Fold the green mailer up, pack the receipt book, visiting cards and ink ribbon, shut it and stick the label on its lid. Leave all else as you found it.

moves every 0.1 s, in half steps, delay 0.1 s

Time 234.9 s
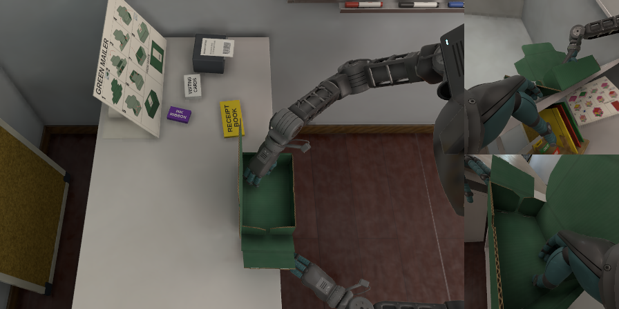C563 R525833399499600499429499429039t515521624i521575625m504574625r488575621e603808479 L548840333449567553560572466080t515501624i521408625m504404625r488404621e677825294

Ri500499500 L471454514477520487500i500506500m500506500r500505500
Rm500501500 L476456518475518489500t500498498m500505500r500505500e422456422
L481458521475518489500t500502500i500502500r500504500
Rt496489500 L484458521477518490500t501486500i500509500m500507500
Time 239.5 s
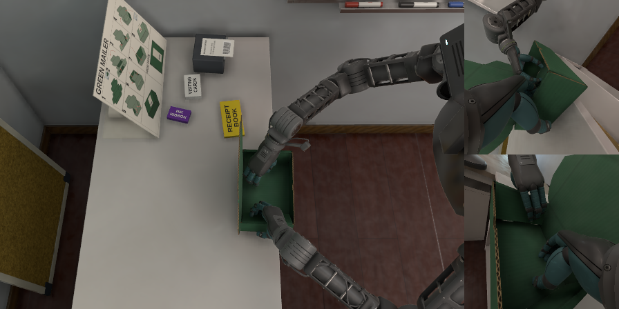C563 R525833401499600500430500429042t513518624i521575625m504575625r488575621e603808480 L521829359448585509501511401048t515479624i521414625m504418625r487426622e617807282

L498508490497498503500t500497500
Ri500501500 L499508489497498503500t500496500r500501500
Rt508505500 L501506490497498503500t500497500r500501500
Ri499500501 Lt500497500r500501500
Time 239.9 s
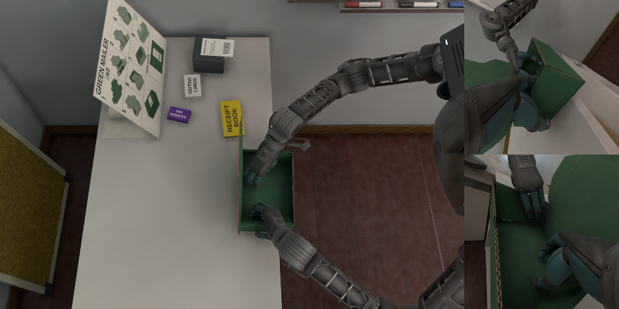C563 R525833401499600500430499429042t513518624i521576625m504575625r488575621e603808480 L520830357446584507502510401044t515475624i521414625m504418625r488424622e617808282

L503504494t500497500r500501500
Rm500499500 Lt500497500r500501500
L504504496503500500500t500497500
Rt508506500i499500500 L504502496508504500500t500497500r500501500
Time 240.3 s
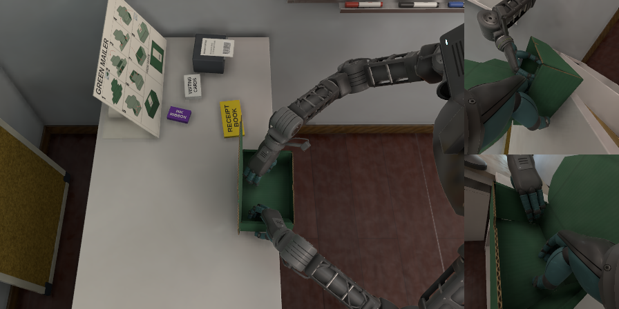C563 R525833401499600499430499429042t513518624i521575626m504575625r488575621e604808480 L520830357445583507502509400040t515471624i521415625m504417625r488423622e618808281

L504500493513508501500
Rt509507500 L504500490514510499500t500498500r500501500
L504500490513508501500t499498500r500501500
Ri500499500 L505498491511506502500t500502500r500500499
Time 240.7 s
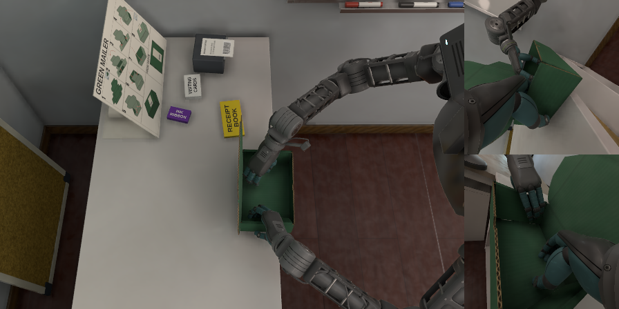C563 R525833401499600499430499429041t513518624i521575625m504574625r488575621e603808480 L519830357445582515498517401038t516468624i521414625m504417625r487422622e619808281

Rt509507500 L505498491509506502500t501493497i500507500m500504499r500501499
L505498491506504500500t502478491i500516499m500508499r500503499
L505500491t504465482i500525496m500513497r500506499
L505500491t504468481i500524495m500512497
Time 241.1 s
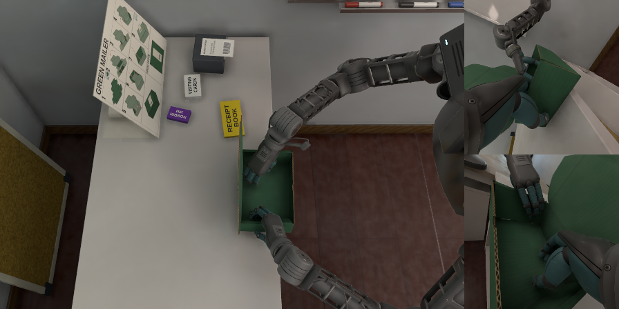C563 R525833401499600500430499429041t514518625i521575625m504574625r488575621e603808480 L519830356445581522494523403027t516461622i521419625m504420625r487422621e620809281

Rt509508499 Lt505469482i499523495m500511497r500506500
Ri499499500
Ri499498500 Lt504469482m501511497r501506499
Rt509509499 L505498497501500501500t505468481i500523494m501512497r501506499
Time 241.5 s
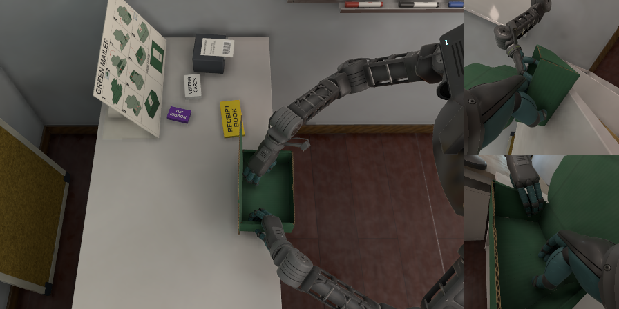C563 R525833401499600500430499429041t514518625i521575625m504574625r488575621e603808480 L519830355446581523493523403017t516457621i520424625m504424624r487426621e620809280

hold
L505500497501500499500
hold
Rt507507500 Lt504468480i499522494m500511497r500506499
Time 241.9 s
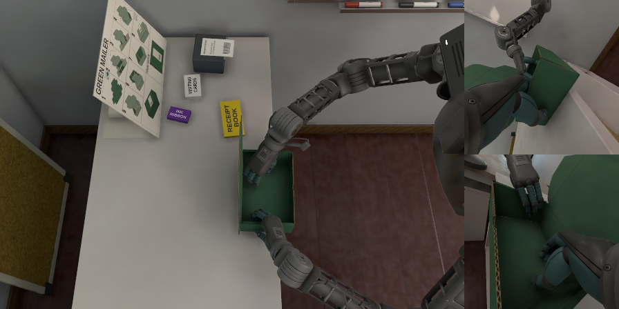C563 R525833401499600499430499429039t517520624i521574625m504574625r488575621e603808480 L519830355445580523493523403015t517456621i521426625m504426624r488426621e620809280

Rt505506500
Rt503504500
Rt501501500 Lt504467480m500510498r500506499
Rt500500501i501499501
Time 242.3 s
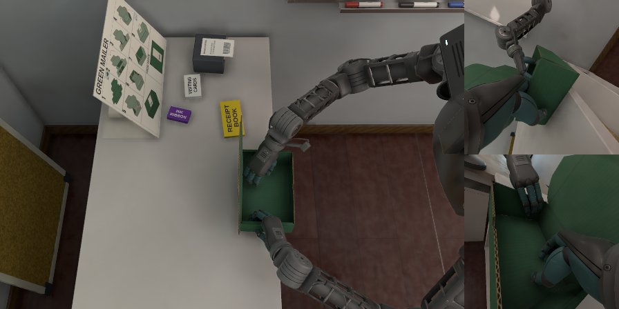C563 R525833400499600499430499429034t521525624i520574625m504574625r488575621e604809480 L519830354446581523493523403010t517455621i521430624m504429624r488428621e620809280

Rt499499501
Rt498498501i501500501 Lt504466479i500517495m500509497r501506499
R513532501503500497500t496497500 L506500503
Rt495496500i502501500 L506500505499498499500t502473485i500512497m500507499
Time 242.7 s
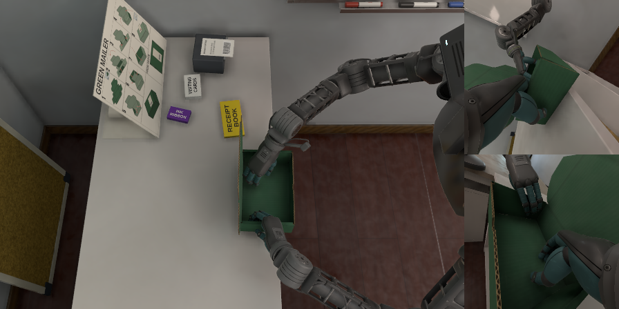C563 R525833400499600499429498429034t520524624i520573626m504574625r488575621e604809480 L519830354446581523493523403007t517453621i521432624m504431624r487429621e620809280

Ri502502500 L506502511493496499500t500480490i499506499m501503500r500504499
Rt494495501 L505504515490494499500t499487494i500501500m501501500r500503500
Rt494495501i502503500 L505506518487492499500t499490496i500499500m500499500r500502500
Rt494495501 L503506521487492499500t499492496i500497500
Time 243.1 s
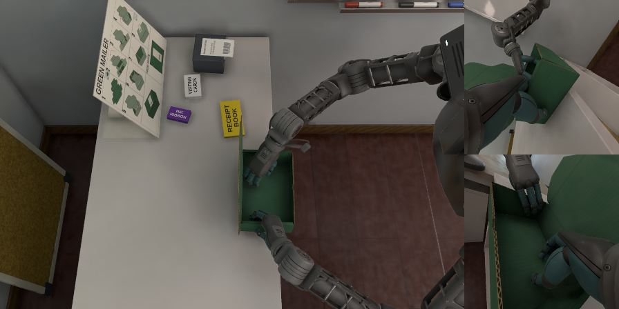C563 R525833400499600499429498430035t518523624i521572625m504574625r488575621e604809480 L519830354445582518496518402007t516454622i521433624m504432624r488430621e620808280

Rt495494501i501503501 L503508524489492498500t499493497m500499500
Rt496494501i500503501 L504506520491494498500t501493497i500499500r500501500
Rt497494501m500501501 Lt502494498
Ri500504501
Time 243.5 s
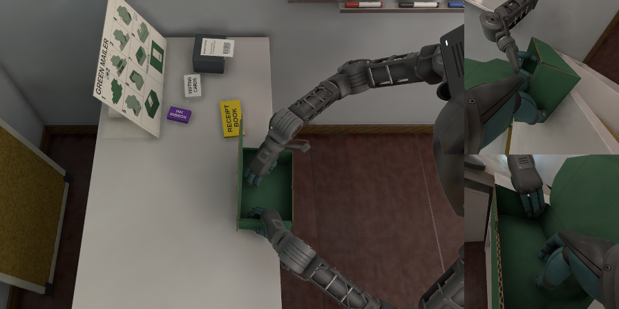C563 R525833400500600499429499429038t514520624i522573625m504574625r488575621e603809480 L519830357445583508501510401011t514456622i521431624m504431624r488431621e617807281

L507506507499500499500t502495498
Rt499496501i499504501m500501500 Li500499500
Rt500496501
Rt501497501 Lt502491497i500502500m500501500r500501500
